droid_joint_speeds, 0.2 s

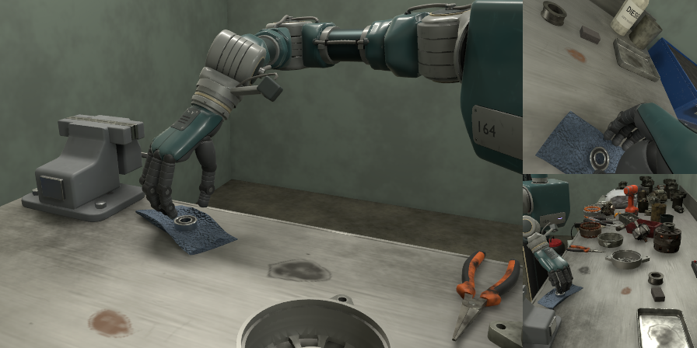R joints 81 68 -82 124 -117 62 -138, 497 -172 40, 0 0 -100, 94 33 1, 40, tips 15 20 124, 21 74 125, 4 74 125, -13 74 122, -27 77 110. Torso joints 649. Camera 627 507 327, -32 -89 -33, -94 34 0

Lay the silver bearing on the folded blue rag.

[0.30, -0.03, 0.23, -0.01, 0.43, 0.35, -0.13, 0.50, 0.000, -0.008, 0.000, 0.000, 0.000, 0.000, 0.000, 0.000, 0.000, 0.000, 0.009, 0.000, 0.000, 0.005, 0.000, 0.000]
